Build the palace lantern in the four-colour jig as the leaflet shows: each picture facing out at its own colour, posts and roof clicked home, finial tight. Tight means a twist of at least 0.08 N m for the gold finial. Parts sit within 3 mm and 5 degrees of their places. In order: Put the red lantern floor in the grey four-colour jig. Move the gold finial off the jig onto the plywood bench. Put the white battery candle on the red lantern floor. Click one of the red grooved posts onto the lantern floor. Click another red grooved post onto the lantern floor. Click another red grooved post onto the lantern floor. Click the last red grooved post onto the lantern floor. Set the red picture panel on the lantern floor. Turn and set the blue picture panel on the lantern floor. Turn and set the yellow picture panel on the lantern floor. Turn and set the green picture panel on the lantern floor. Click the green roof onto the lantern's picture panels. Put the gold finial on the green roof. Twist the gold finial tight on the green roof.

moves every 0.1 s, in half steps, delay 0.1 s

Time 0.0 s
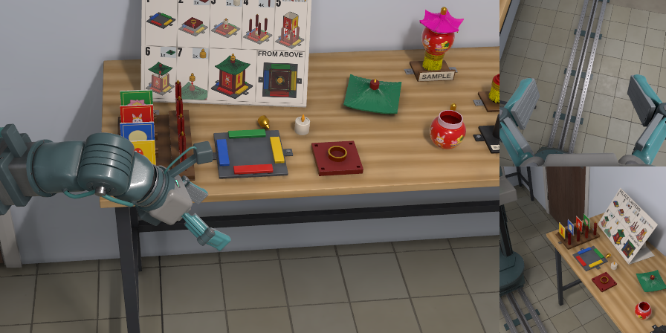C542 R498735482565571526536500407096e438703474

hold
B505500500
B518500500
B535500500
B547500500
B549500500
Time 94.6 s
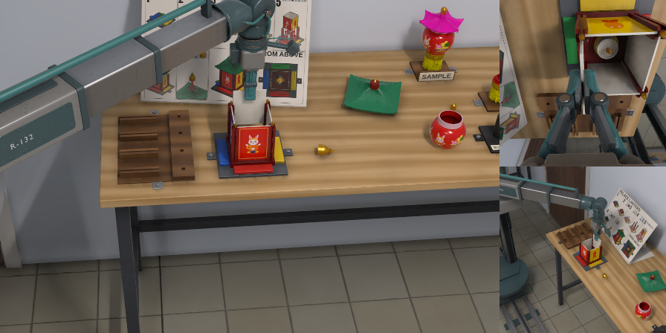C542 R513788635500600499513499401001e495731618

R498546500
R500530500
R500522500500500500512
hold
hold
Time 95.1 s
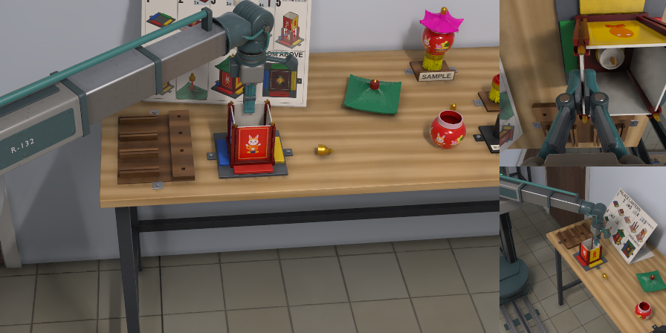C542 R512795635500600500513500401004e494737618

hold
hold
hold
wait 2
R502474500500500498500
R507448504501500496500
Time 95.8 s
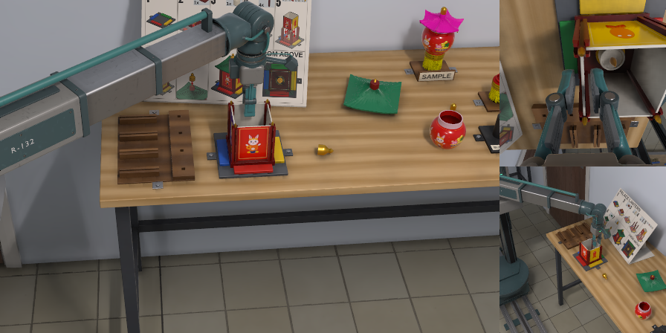C542 R513795635500600500513500401018e494737618

R525418515503502488500
R547406526503502480528
R577414545503502472500
R599434558504502468500
R614462571503502464500
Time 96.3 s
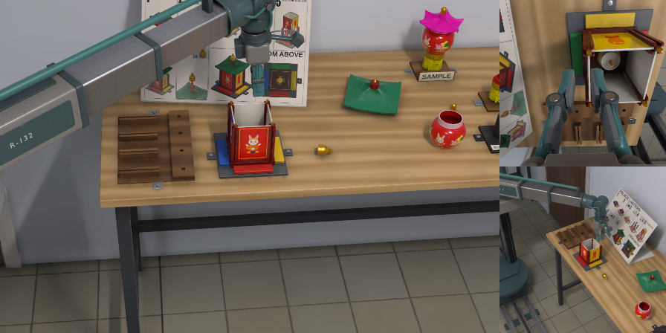C542 R521779640511599501512500401020e497723623

R623486575503502464500
R625504577503502464500
R625516575505502464500
R625526575506504462500
R623532575504504462500
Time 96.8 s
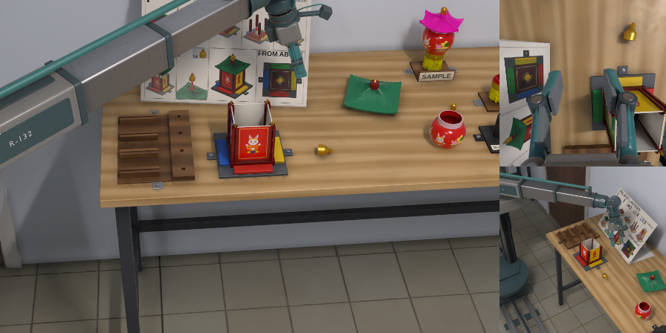C542 R546777655535593503510500401046e509726637

R623534575504502462500
R621538574504502462500
R622542573504502462500
R620544572504502462500
R618550572503502464500
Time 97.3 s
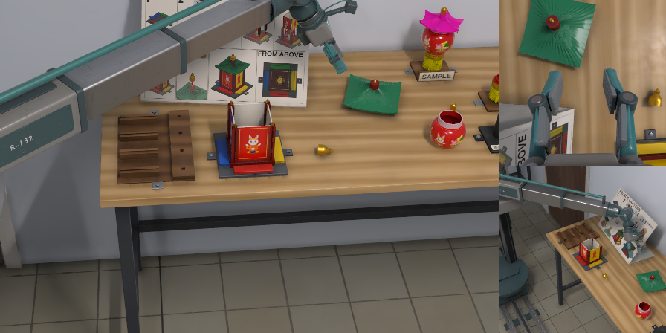C542 R571784670558581504508500400046e521739651

R613554568503502466500
R595560557503502474500
R573562544503502482500
R545556526501500490500
R522544512501500494500
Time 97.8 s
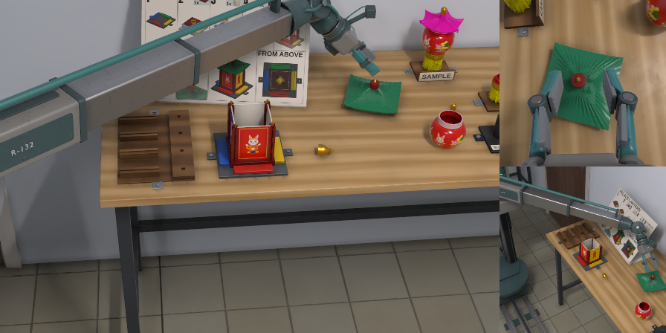C542 R591795682573569505506500400046e532755662

R507528504
hold
hold
hold
hold
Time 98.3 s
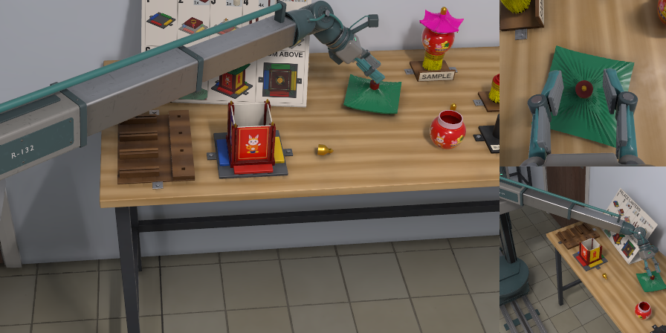C542 R592800683574567505506500400046e533759663

R500520500
R498538500
R498548500
R500542500
R500526500
hold
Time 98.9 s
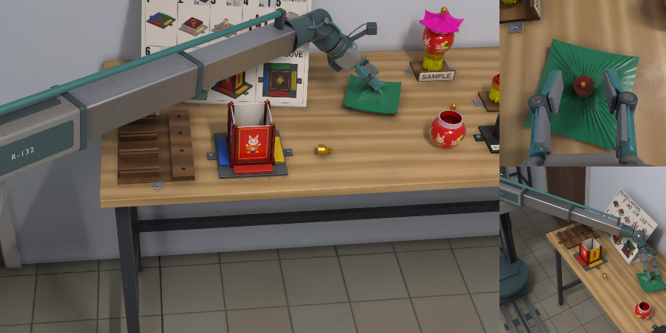C542 R592807683574567505507500400046e533766663

R500504500
R500502500500500500465
hold
hold
hold
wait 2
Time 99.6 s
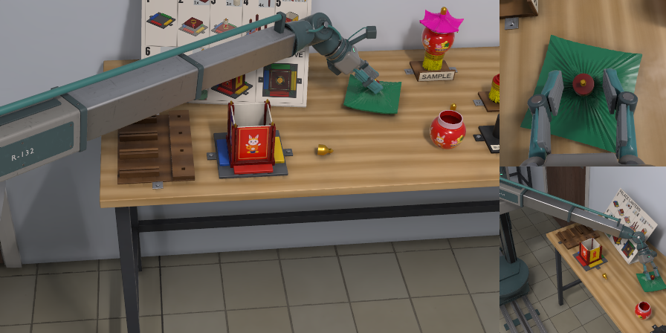C542 R592808683574567505507500400046e533766663

hold
hold
hold
hold
hold
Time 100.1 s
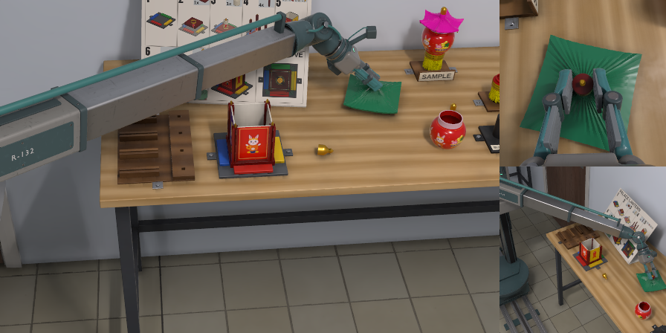C542 R592808683574567505507500400023e533766663

hold
R495478497
R486454490500498500500
R465430475500494500500
R443418456500488500500
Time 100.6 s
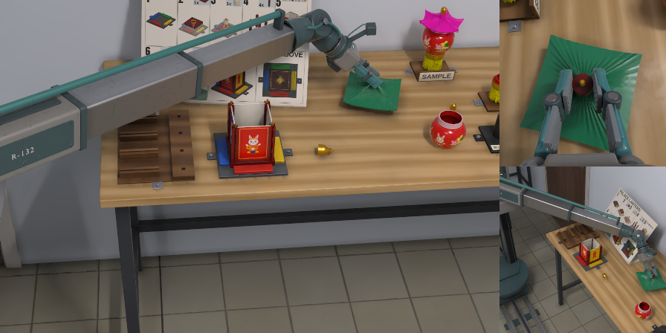C542 R590802682574567506508500400023e531761661

R424418443500484500500
R412420434500482500500
R405430428500482500500
R402436425500484500500
R400440425500484500500
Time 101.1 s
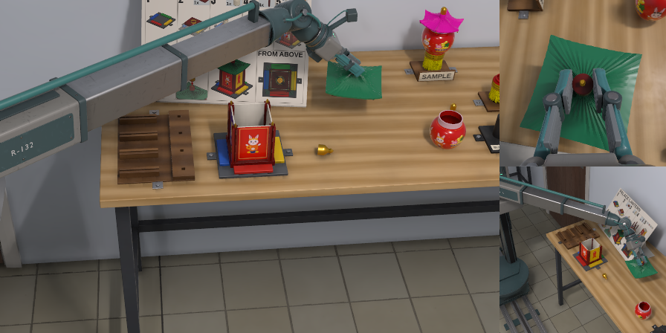C542 R573787668573567514519500402023e514747643

R398444424500484500500
R396446424500482500500
R396448424500482500500
R394452421500482500500
R394454421500482500500
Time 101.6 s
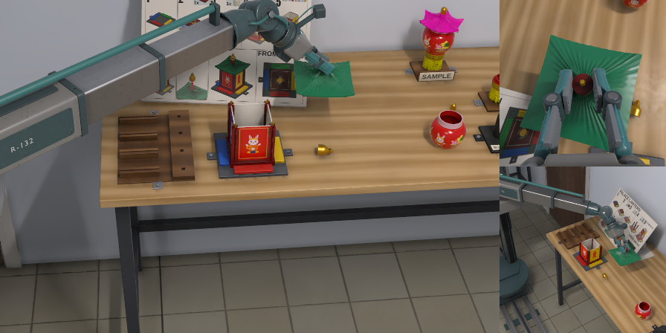C542 R552776653570567523531500405023e494737622

R394456421500484500500
R392460421500488500500
R393464419500492500500
R391468418
R393478419
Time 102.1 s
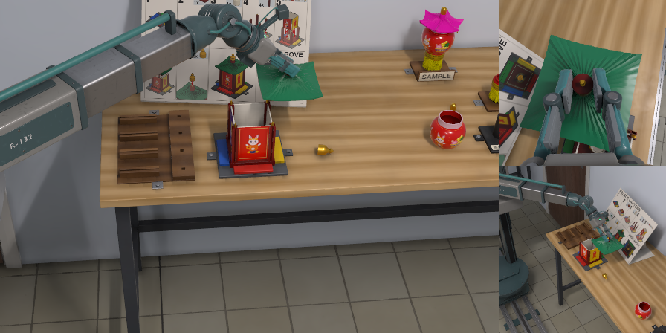C542 R530768636568567529539500408023e473730602

R398494422
R419514438
R441532456
R467538475
R484534490
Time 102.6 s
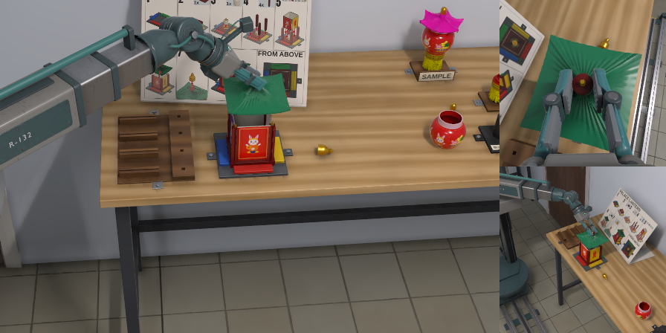C542 R514770624568567529539500408023e458733590

R495520497
R500510500
R500504500
hold
hold
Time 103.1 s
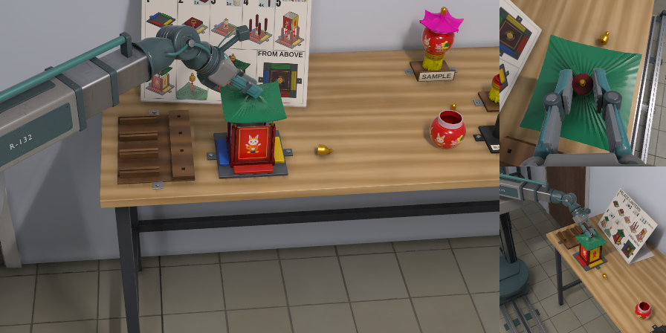C542 R514773624568567529539500408023e457735590

R500504500
R500510500
R500514500
R498516500
R498518500
R500518500
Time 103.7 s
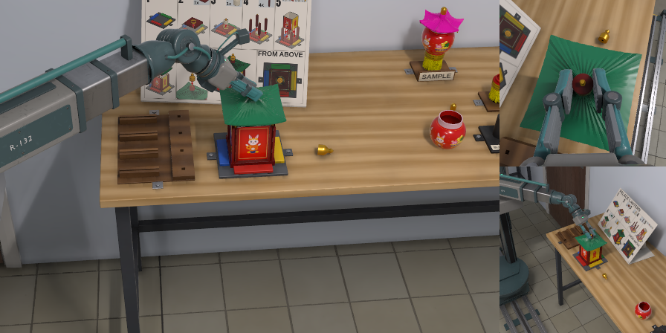C542 R513776624568567529539500408023e457737590

R500516500
R500512500
hold
hold
R500512500
R500520500
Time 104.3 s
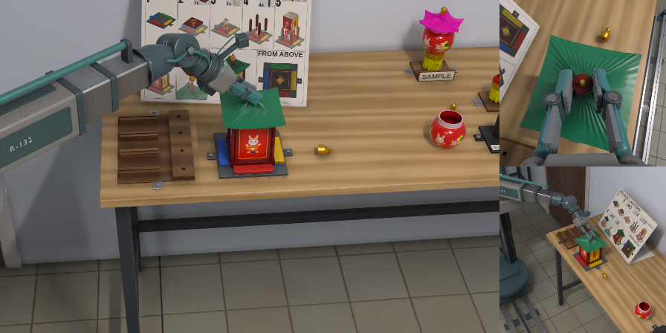C542 R513777624569567529539500408023e457739590

R500524500
R500528500
hold
hold
R500518498
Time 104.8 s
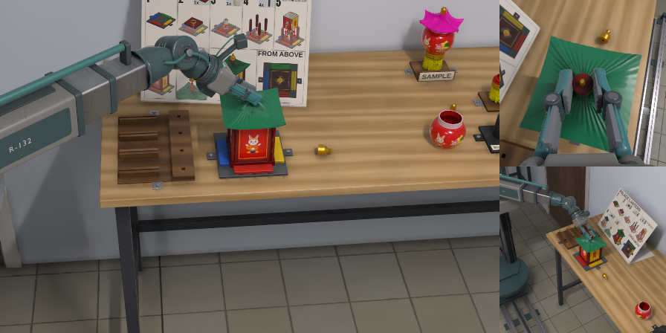C542 R513778624570565530539500408023e457740589

R500508498
R500500500
R500492500
R500490500
hold
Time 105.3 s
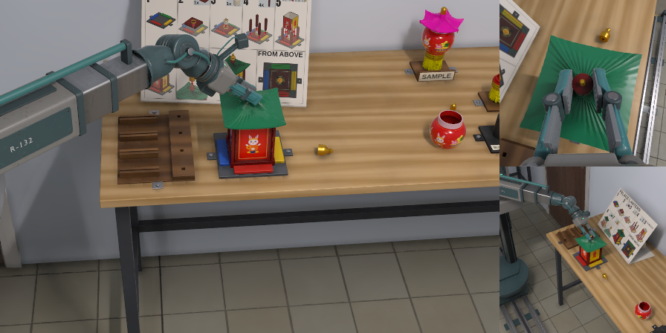C542 R513777624568567529539500408023e457738590

R500500500
R500510500
hold
hold
hold
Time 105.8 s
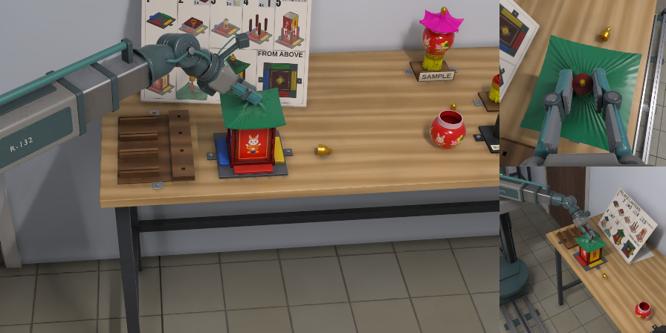C542 R514777624568567529539500408023e457739590

R500504500500500500519
hold
hold
hold
R500500500
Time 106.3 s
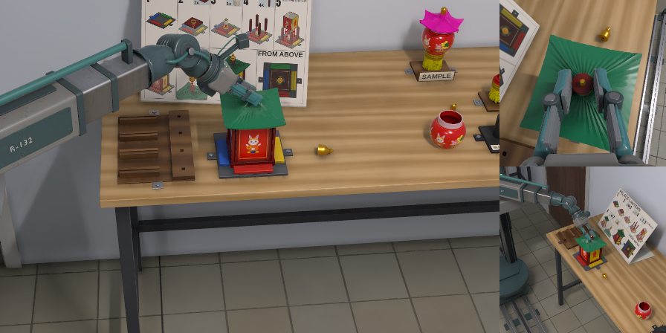C542 R514778624568567529539500408035e457739590

hold
hold
hold
R508482500498502501500
R522466502496504507504
R553466503494510517500
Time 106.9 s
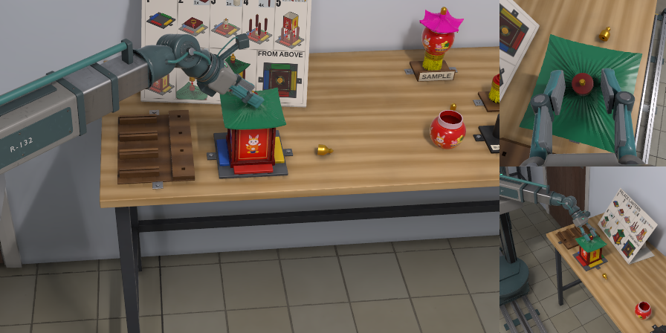C542 R515776624568568528538500408042e458737590

R579480506491518529500
R599500507489524536500
R607512509488526540500
R606524506487528542500
R604532506489528545500
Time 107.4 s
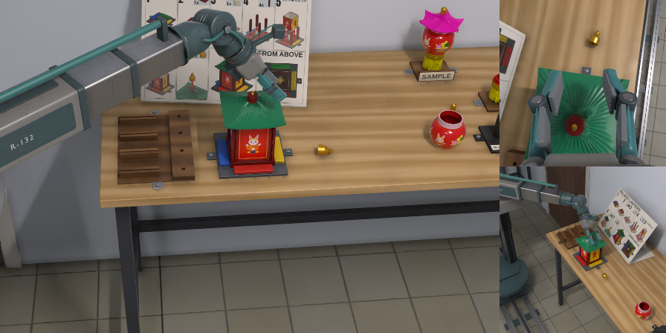C542 R531775625555582515526500403046e484728601

R599546507490528545500
R595558508494528546500
R583574507496528547500
R569588505496528547500
R553600503499528545500
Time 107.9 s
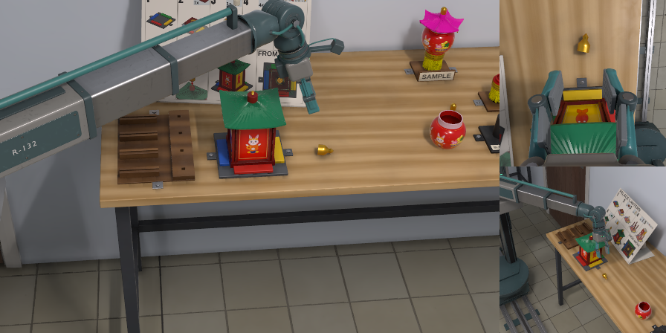C542 R550786627528596502506500400046e517733611

R536604503501528544500
R522600502501522535500
R512590501501516527500
R504570501
R502550500
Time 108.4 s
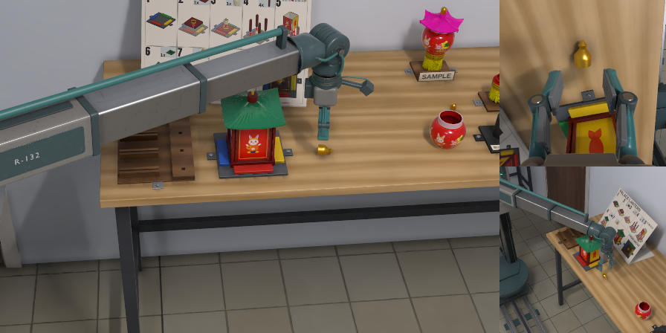C542 R556806627502600500490500401046e535748614

R500528498501502502500
hold
hold
hold
R500522502
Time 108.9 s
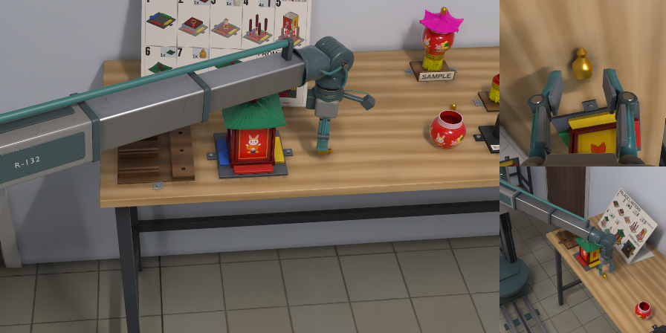C542 R557810627500600500488500401046e536751613

R500540502
R500550502
R500542500
R500526500
hold
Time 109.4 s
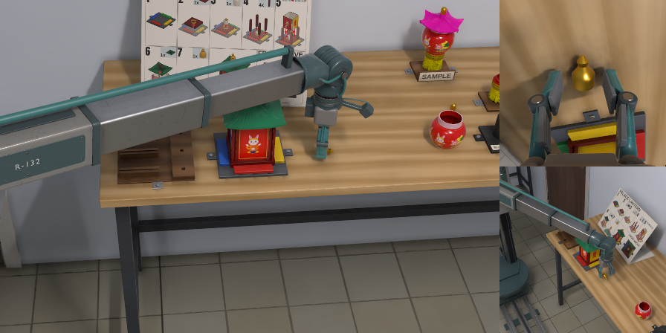C542 R556818627500600500488500401046e536758613

hold
R500502500500500500467
hold
hold
hold
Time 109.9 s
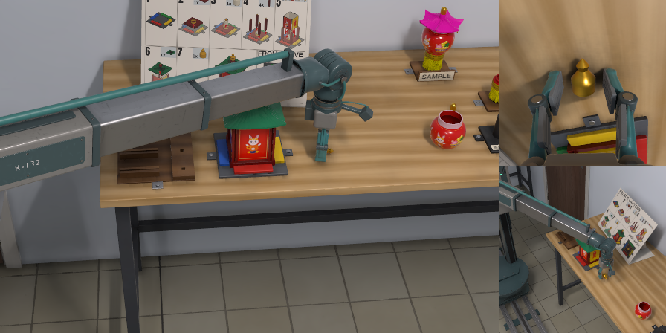C542 R556819627500600500488500401040e536759613

hold
hold
hold
hold
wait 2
R500476500499498496500
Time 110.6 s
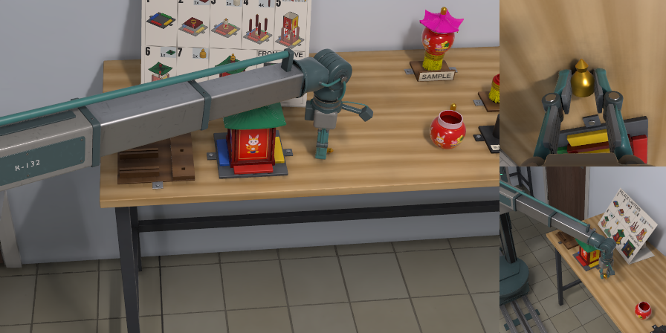C542 R556819627500600500488500401024e536759613

R500452500498496491500
R498428500497492479500
R496420499496490466500
R494418499496486458500
R492418500498486452500
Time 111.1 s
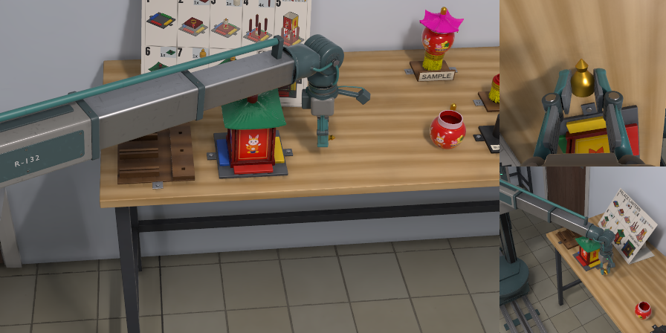C542 R556806627516599499494500400024e527748613

R488418499498484450500
R484422498500484451500
R478422498500484451500
R473424499502484451500
R468426498502484451500
